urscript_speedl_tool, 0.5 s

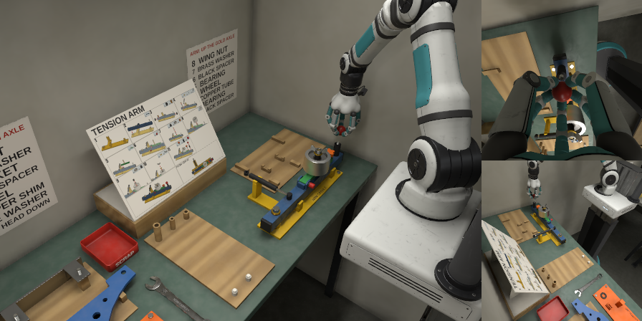R 369 780 1196, 0 100 0, -21 0 -98, 27, tips 0 -22 146, 22 -7 146, 13 17 146, -12 17 147, -20 -7 146. Base. Camera 953, 1 61 79, 100 -2 0

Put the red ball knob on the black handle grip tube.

speedl(in_tool([-0.003, 0.000, 0.052, 0.00, 0.00, 0.00]), a=5)
rq_move(236)
set_thumb([0.000, 0.000, 0.000])
set_index([0.000, 0.000, 0.000])
set_middle([0.000, 0.000, 0.000])
set_ring([0.000, 0.000, 0.000])
set_little([0.000, 0.000, 0.000])
set_base([0.000, 0.000, 0.000])
